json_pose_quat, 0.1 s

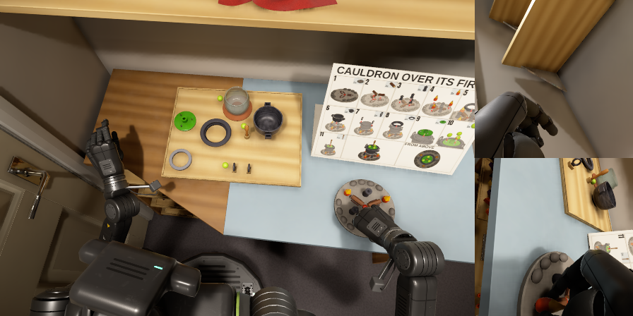R 274 -498 38, 19 -30 -93, 70 71 -8, 5, tips 16 32 124, 16 59 125, 7 45 63, -10 43 56, -22 42 51. L 520 213 154, 94 26 -24, -23 -9 -97, 22, tips 15 -21 124, 15 -72 125, 7 -43 74, -10 -40 66, -22 -39 60. Base. Camera 120 -179 927, 37 4 -93, 1 -100 -4
{"right": {"position": [0.274, -0.498, 0.038], "rotation": [0.147, 0.368, 0.912, -0.105], "gripper": 0.005, "thumb": [0.016, 0.032, 0.124], "index": [0.016, 0.059, 0.125], "middle": [0.007, 0.045, 0.063], "ring": [-0.010, 0.043, 0.056], "little": [-0.022, 0.042, 0.051]}, "left": {"position": [0.520, 0.213, 0.154], "rotation": [0.484, -0.633, 0.469, -0.380], "gripper": 0.022, "thumb": [0.015, -0.021, 0.124], "index": [0.015, -0.072, 0.125], "middle": [0.007, -0.043, 0.074], "ring": [-0.010, -0.040, 0.066], "little": [-0.022, -0.039, 0.060]}, "base": [0.000, 0.000, 0.000]}

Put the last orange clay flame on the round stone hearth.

{"right": {"position": [0.273, -0.497, 0.034], "gripper": 0.000, "thumb": [0.017, 0.043, 0.121], "index": [0.017, 0.050, 0.122], "little": [-0.021, 0.042, 0.051]}, "left": {"rotation": [0.483, -0.634, 0.470, -0.380], "thumb": [0.015, -0.022, 0.124], "ring": [-0.010, -0.040, 0.065], "little": [-0.021, -0.039, 0.059]}}
